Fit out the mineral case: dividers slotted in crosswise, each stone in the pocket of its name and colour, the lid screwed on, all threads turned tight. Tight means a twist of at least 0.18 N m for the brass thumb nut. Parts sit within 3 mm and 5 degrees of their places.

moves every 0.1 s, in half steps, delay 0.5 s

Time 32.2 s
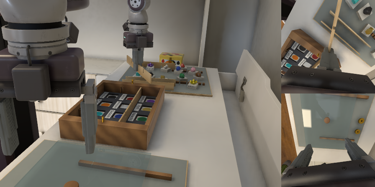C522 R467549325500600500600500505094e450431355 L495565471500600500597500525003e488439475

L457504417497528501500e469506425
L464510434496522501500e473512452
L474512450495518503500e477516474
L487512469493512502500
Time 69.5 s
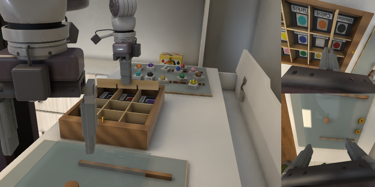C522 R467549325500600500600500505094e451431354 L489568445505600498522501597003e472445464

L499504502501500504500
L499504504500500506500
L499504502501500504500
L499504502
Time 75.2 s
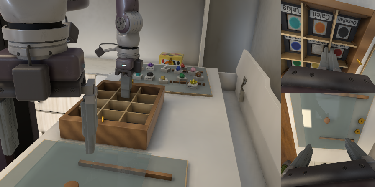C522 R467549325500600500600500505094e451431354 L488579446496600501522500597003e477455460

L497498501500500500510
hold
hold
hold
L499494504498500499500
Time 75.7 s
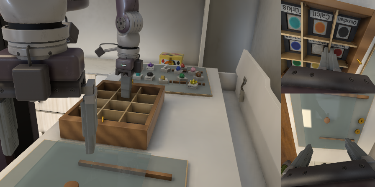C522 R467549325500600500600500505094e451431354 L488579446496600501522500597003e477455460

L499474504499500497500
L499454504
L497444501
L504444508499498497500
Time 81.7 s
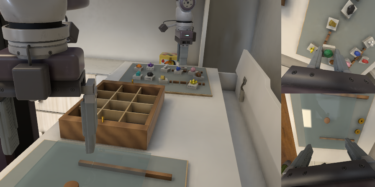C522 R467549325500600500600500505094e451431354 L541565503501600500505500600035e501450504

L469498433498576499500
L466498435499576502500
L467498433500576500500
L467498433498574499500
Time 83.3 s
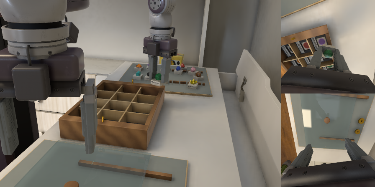C522 R467549325500600500600500505094e451431355 L513565442501600500569499427035e484448465

L476506450499558502500
L481510460500544500500
L486516472498532499500
L490516484498520499500
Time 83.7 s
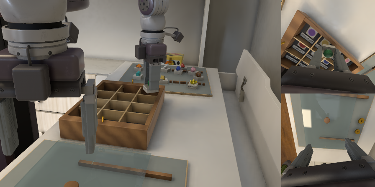C522 R467549325500600500600500505094e451431355 L506565427501600500518500402035e479450457

L496514494498510499500
L498510499
L498504499
L500500500500500500500
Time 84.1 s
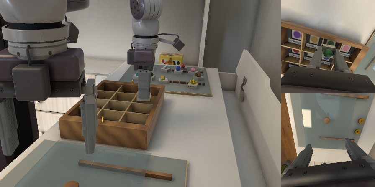C522 R467549325500600500600500505094e451431355 L502568418501600500482500402035e477454451

L499498502
hold
hold
hold
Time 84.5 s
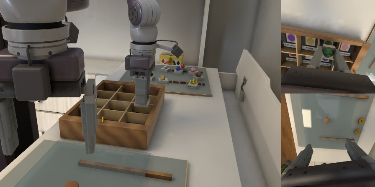C522 R467549325500600500600500505094e451431355 L501570417501600499478500402035e476456450

hold
hold
L499498504
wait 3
L499508502
L499520502
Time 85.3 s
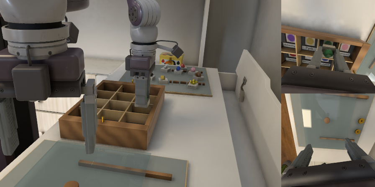C522 R467549325500600500600500505094e451431355 L501570417501600500478500403035e477456450

L501528503
L499532502
L499528502
L499520502
L499514502
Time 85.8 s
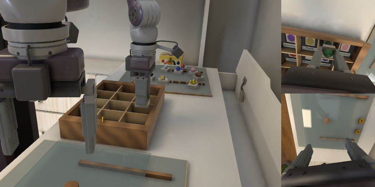C522 R467549325500600500600500505094e451431355 L501572417501600500478500403035e477459450

L497512501
L497508501
L499504502
L499502504
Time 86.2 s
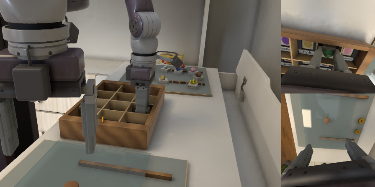C522 R468549325500600500600500505094e451431355 L502579417500600500478500403035e478464449

hold
hold
L499498502500500500510
L499498502500500500505
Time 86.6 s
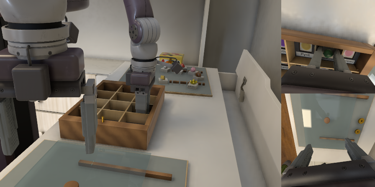C522 R467549325500600500600500505094e451431355 L502581417501600500478500403035e478466449

hold
hold
L497494501
L497472501
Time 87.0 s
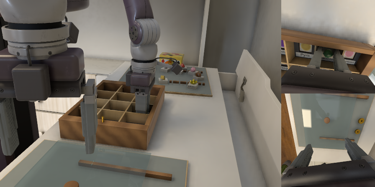C522 R467549325500600500600500505094e451431355 L502582417501600500478500403044e478467449

L499448504
L499432504
L499430504502496501500
L506448513502480501500
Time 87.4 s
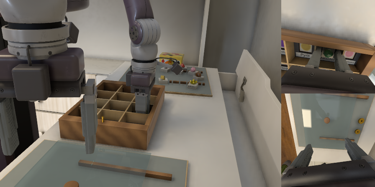C522 R468549325500600500600500505094e451431355 L502581417501600500478500403040e478466449

L515470524500460500500
L522484536499442502500
L526490542499432502512
L527496546500428500500
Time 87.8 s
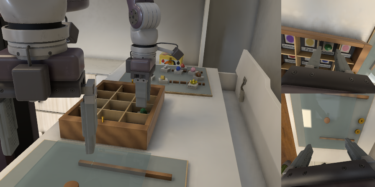C522 R467549325500600500600500505094e451431355 L502568417501600500479500402040e477455451

L528498545500424500500
L526498544500424500500
L528496545500426500500
L528498545500426500500
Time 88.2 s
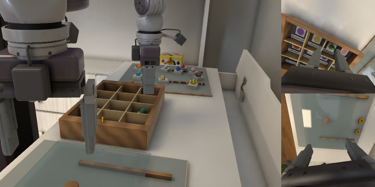C522 R468549325500600500600500505094e451431355 L506564424500600499519499402048e479450455

Re501502498 L527500546502426501500e514504528
L527498546502426501500
L530498545500424500500
L528498545500424500500
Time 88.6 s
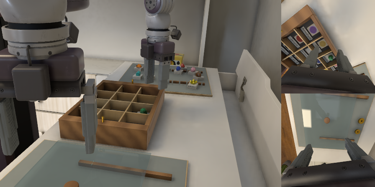C522 R467549325500600500600500505094e451431355 L513564433500600499570499428052e484448461

L528498545501426498500
L528498545501426498500
L528500545500426500500
L528500545500426500500
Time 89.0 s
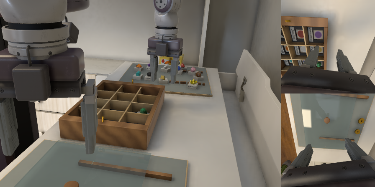C522 R467549325500600500600500505094e451431354 L519564443500600499598500478052e488449467

L528498545500424500500
L528498545500424500500
L530498545500426500500
L530498545500426500500
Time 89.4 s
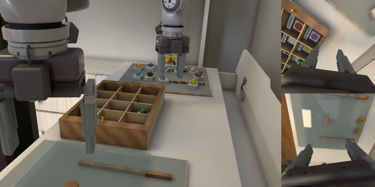C522 R467549325500600500600500505094e451431354 L526564453500600499594500534052e492449473

L527500546500426500500
L527500546500424500500
L528500545500424500500
L528500545500426500500
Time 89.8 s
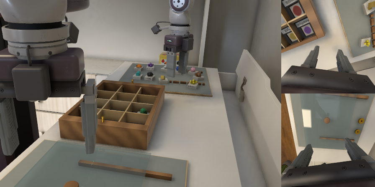C522 R467549325500600500600500505094e451431354 L532564462500600499560500580052e496449479

L528500545500426500500
L528502545500426500500
L528504545501424498500
L528506545501426498500
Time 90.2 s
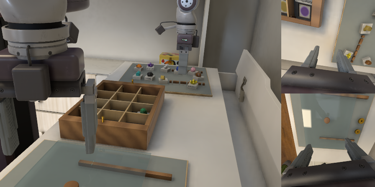C522 R467549325500600500600500505094e451431354 L539564472500600499506501600052e499450485

L528508545500426500500
L525510540500432500500
L522512536500442500500
L516518528500456500500
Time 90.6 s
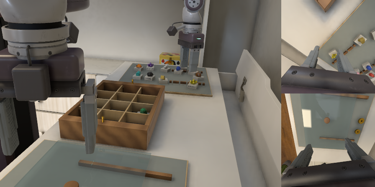C522 R467549325500600500600500505094e451431354 L545565482500600499451501587052e503453491

L511524518501470498500
L505524510501484498500
L499520504
L497512501
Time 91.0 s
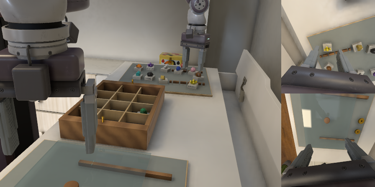C522 R468549325500600500600500505094e451431354 L551567490500600499414500552052e506457496

L500506500
Re503502499 Le496510501
hold
hold
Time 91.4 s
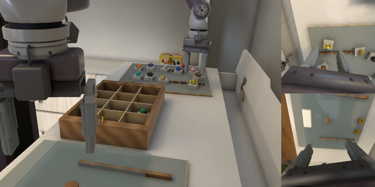C522 R468549325500600500600500505094e451431354 L553573493500600500408500538052e507462497

hold
L497510501
L497522501
L499536502
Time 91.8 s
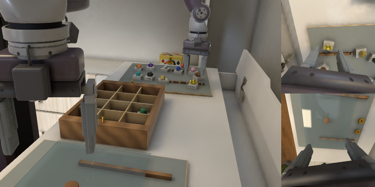C522 R467549325500600500600500505094e451431354 L553574493501600500408501539052e507464497

L499544502
L497536501
L497520501500500500460
L499508502500500500460
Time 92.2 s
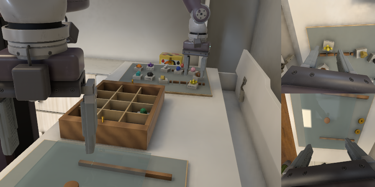C522 R467549325500600500600500505094e451431354 L553576492500600500408500539052e507466497

L497502501501500498465
hold
L497500501
L497488501
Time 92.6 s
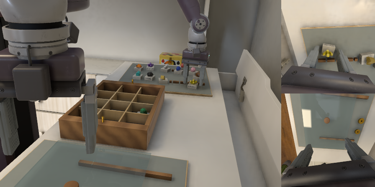C522 R468549325500600500600500505094e451431354 L553584492500600500408500539035e508473497

L497470501
L497448503
L494434500499500502500
L484434484499506502500
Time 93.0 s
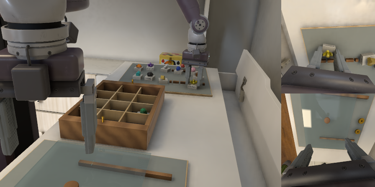C522 R467549325500600500600500505094e451431354 L553584492501600500408501539035e508473497

L471442467499516502500
L451462442499528502500
L431480419499538502500
L424492410500542500500
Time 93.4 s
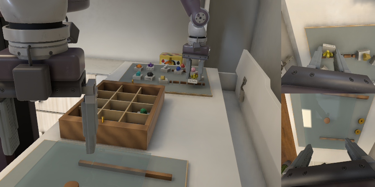C522 R467549325500600500600500505094e451431354 L552574492501600500408501539035e507464497

L422496408500542500500
L422498410499542502500
L420500409499544502500
L422500410497544501500
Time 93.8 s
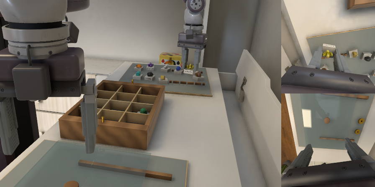C522 R467549325500600500600500505094e451431354 L543566480501600500417500556035e501453489

L422498408497542501500
L420498407499542502500
L422500408499544502500
L422500408497544501500
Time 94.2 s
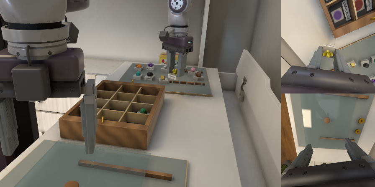C522 R467549325500600500600500505094e451431354 L526565460501600501439500579035e493448476

L422500408497542501500
Re501502498 L422498408497542501500e446514451
L424498410499542502500
L430500417499540502500
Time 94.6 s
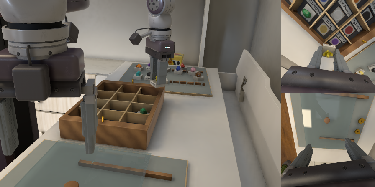C522 R467549325500600500600500505094e451431354 L510565439501600501468499595035e483448462

L438504425497534501500
L449512442497526501500
L463518459498520499500
L478518476498512499500
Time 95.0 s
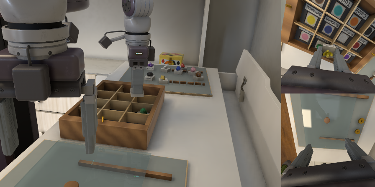C522 R467549325500600500600500505094e451431354 L493565419501600501499499600035e471450451

L490516491
L496512499499502502500
L497506501500502500500
hold
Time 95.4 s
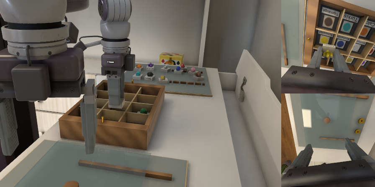C522 R467549325500600500600500505094e451431354 L482568406501600500520499598035e464455444

hold
hold
L499508502
L500520500
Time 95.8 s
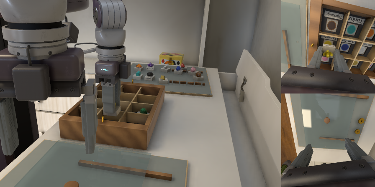C522 R468549325500600500600500505094e451431354 L481571404500600500522500597035e464458443

L500528500498500499500
L499530502
L499526502
L499518502
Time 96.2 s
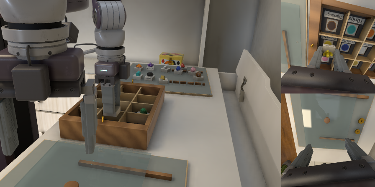C522 R467549325500600500600500505094e451431354 L481572404501600500522500597035e464459442

L497512501
L497510501
L499508502
L499506504
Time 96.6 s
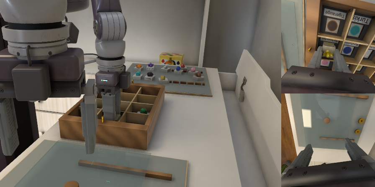C522 R467549325500600500600500505094e451431354 L481578404501600500522500597035e464464441

hold
hold
L499500502500500500510
L499500502500500500505
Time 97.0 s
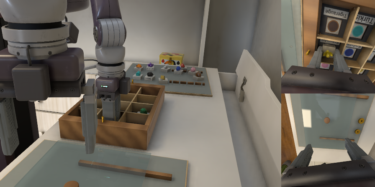C522 R467549325500600500600500505094e451431354 L481581404501600500522500597035e464467441

hold
hold
L497484501
L497460501
L499440504
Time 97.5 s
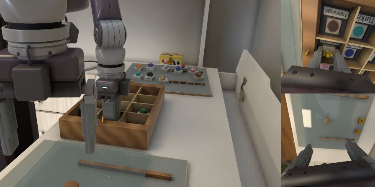C522 R467549325500600500600500505094e451431354 L481582404501600500522500597045e465467441

L499428504
L504436514500492500500
L514458536501478503500
L529476562501462503500
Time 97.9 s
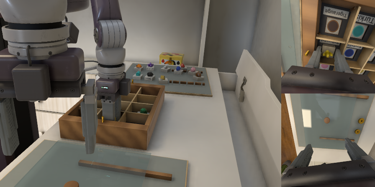C522 R468549325500600500600500505094e451431354 L481579404501600500522500597040e464464441

L540488584500448500500
L545496601500438500511
L547498608502432501500
L549498610502430501500
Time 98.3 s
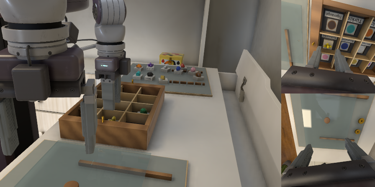C522 R467549325500600500600500505094e451431354 L482566406501600499518501598040e465452445

L550500613502430501500
L552500613501430498500
L551500611501430498500
L550500613502430501500
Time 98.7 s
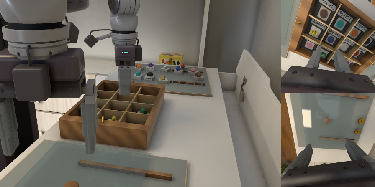C522 R468549325500600500600500505094e451431354 L491564425500600499477501597051e473446455

L552498613503430499500
L552500613503430499500
L552500613503430499500
L553500611503430499500
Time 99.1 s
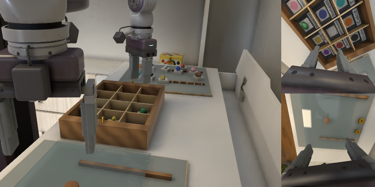C522 R467549325500600500600500505094e451431354 L502564449500600499431501572051e482443469

L553500611502430501500
L552500613502430501500
L554498614503430499500
L552500613503430499500
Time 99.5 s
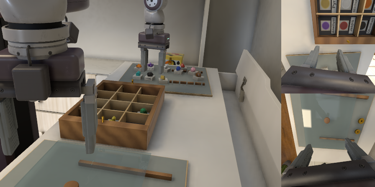C522 R467549325500600500600500505094e451431354 L513564473500600499404500527051e491442485

L552502613503430499500
L551504611503432499500
L550506606503434499500
L547508597502440501500
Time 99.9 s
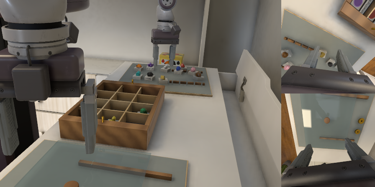C522 R467549325500600500600500505094e451431354 L525564497499600499403499475051e497444502

L538512584502448501500
L531518567503458499500
L524526550501470498500
L513528531501482498500
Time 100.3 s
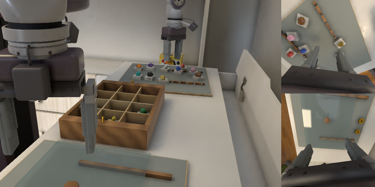C522 R467549326500600500600500505094e451431354 L536565521500600499429499430051e500449517

Re503500499 L504524514e497534503
L501516503503498499500
L500508500
L500504500
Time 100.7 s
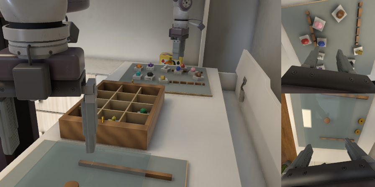C522 R468549326500600500600500505094e451431354 L544569537499600499458499409051e503458526

hold
hold
hold
hold
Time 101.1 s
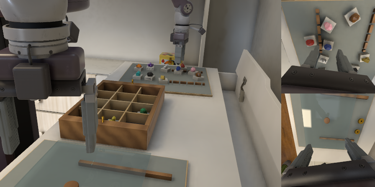C522 R468549326500600500600500505094e451431354 L545573540500600500463499407051e503463526

hold
L496498499
hold
L498500499
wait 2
L499508502
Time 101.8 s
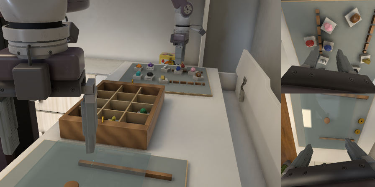C522 R468549326500600500600500505094e451431354 L545574540500600500463500407051e503463526

L499522502
L499536502
L499542502
L499534502
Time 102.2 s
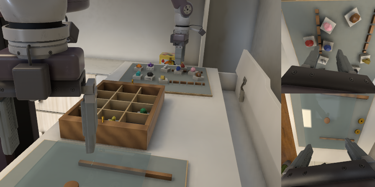C522 R468549326500600500600500505094e451431354 L545574539500600500463500407051e503463526

L497522501501500498460
L497508501501500498460
L497502501500500500465
hold
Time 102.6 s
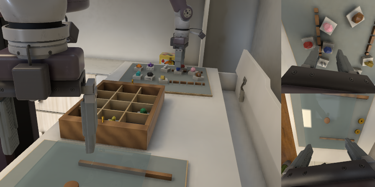C522 R467549326500600500600500505094e451431354 L545580540500600500463500407051e504470526

L498500499
L498488499
L497470501
L497448501
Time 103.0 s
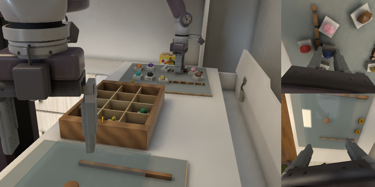C522 R467549326500600500600500505094e451431354 L546584540500600500463500407035e504472526

L497436497500502500500
L488436484500512500500
L481442467500526500500
L466460441499544502500
